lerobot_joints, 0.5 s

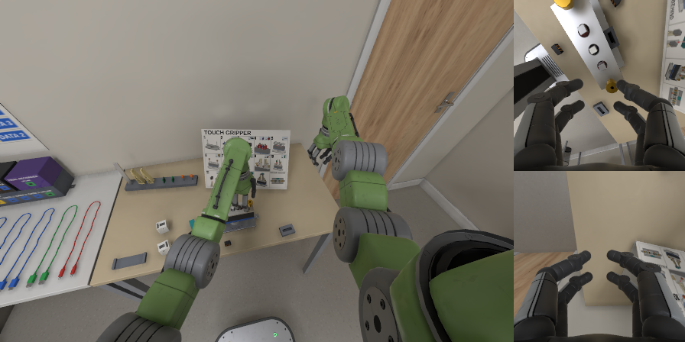R joints 21 59 29 2 145 109 34, 663 -422 200, 0 0 -100, -1 100 0, 22, tips 18 -19 146, 18 19 147, -18 19 146, -18 -19 146. L joints -28 21 43 46 62 -144 -122, 537 -66 171, -5 -6 -100, 87 -49 -2, 47, tips 18 31 147, 18 -31 147, -18 -31 147, -18 31 146. Torso joints 813. Base. Camera 113 -20 809, 66 -14 -74, -21 -98 0
{"right_j1.pos": 21.0, "right_j2.pos": 59.0, "right_j3.pos": 28.5, "right_j4.pos": 2.5, "right_j5.pos": 144.9, "right_j6.pos": 108.9, "right_j7.pos": 33.7, "right_grip.pos": 17, "right_thumb_x.pos": 18.4, "right_thumb_y.pos": -19.1, "right_thumb_z.pos": 146.5, "right_index_x.pos": 18.4, "right_index_y.pos": 18.8, "right_index_z.pos": 146.7, "right_middle_x.pos": -18.4, "right_middle_y.pos": 18.7, "right_middle_z.pos": 146.2, "right_ring_x.pos": -18.4, "right_ring_y.pos": -18.8, "right_ring_z.pos": 146.2, "left_j1.pos": -27.9, "left_j2.pos": 21.4, "left_j3.pos": 42.7, "left_j4.pos": 46.0, "left_j5.pos": 61.9, "left_j6.pos": -144.1, "left_j7.pos": -122.5, "left_grip.pos": 37, "left_thumb_x.pos": 18.5, "left_thumb_y.pos": 31.4, "left_thumb_z.pos": 146.8, "left_index_x.pos": 18.4, "left_index_y.pos": -31.3, "left_index_z.pos": 146.9, "left_middle_x.pos": -18.4, "left_middle_y.pos": -30.9, "left_middle_z.pos": 146.7, "left_ring_x.pos": -18.4, "left_ring_y.pos": 30.9, "left_ring_z.pos": 146.4, "t1.pos": 813.3, "forward.pos": 0.0, "left.pos": 0.0, "turn_left.pos": 0.0}

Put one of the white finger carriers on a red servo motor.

{"right_j1.pos": 21.0, "right_j2.pos": 58.9, "right_j3.pos": 27.7, "right_j4.pos": 2.9, "right_j5.pos": 145.2, "right_j6.pos": 108.3, "right_j7.pos": 33.9, "right_grip.pos": 17, "right_thumb_x.pos": 18.4, "right_thumb_y.pos": -19.0, "right_thumb_z.pos": 146.5, "right_index_x.pos": 18.4, "right_index_y.pos": 19.3, "right_index_z.pos": 146.6, "right_middle_x.pos": -18.4, "right_middle_y.pos": 18.8, "right_middle_z.pos": 146.1, "right_ring_x.pos": -18.4, "right_ring_y.pos": -18.9, "right_ring_z.pos": 146.1, "left_j1.pos": -21.3, "left_j2.pos": 6.8, "left_j3.pos": 56.4, "left_j4.pos": 47.8, "left_j5.pos": 62.7, "left_j6.pos": -146.8, "left_j7.pos": -80.4, "left_grip.pos": 38, "left_thumb_x.pos": 18.5, "left_thumb_y.pos": 32.1, "left_thumb_z.pos": 146.7, "left_index_x.pos": 18.4, "left_index_y.pos": -32.5, "left_index_z.pos": 146.8, "left_middle_x.pos": -18.4, "left_middle_y.pos": -31.9, "left_middle_z.pos": 146.6, "left_ring_x.pos": -18.4, "left_ring_y.pos": 32.0, "left_ring_z.pos": 146.4, "t1.pos": 817.7, "forward.pos": -0.1, "left.pos": 0.0, "turn_left.pos": 0.0}
